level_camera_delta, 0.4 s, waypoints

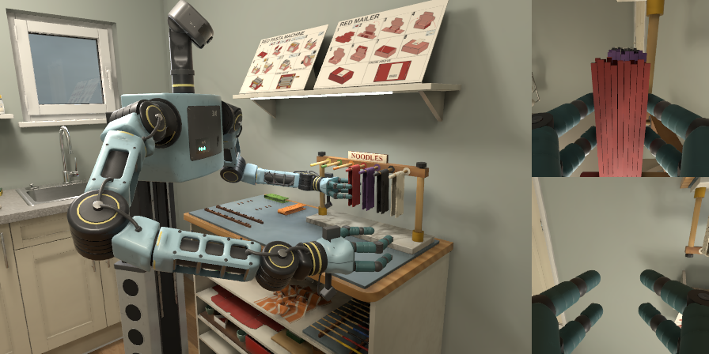R 214 275 659, 92 0 40, -40 0 92, 36, tips 18 -26 131, 19 26 131, -19 26 131, -19 -26 131. L 305 303 1223, 66 -1 -75, 75 -4 66, 35, tips 19 25 130, 19 -25 131, -19 -25 131, -19 26 131. Base. Camera 1368, 0 20 98, 100 2 0

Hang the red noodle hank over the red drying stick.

R500500500t501500501i500500500m500501500r500499500 L505502505500499500485t500496499i500507499m500506499r500494499 B500500500
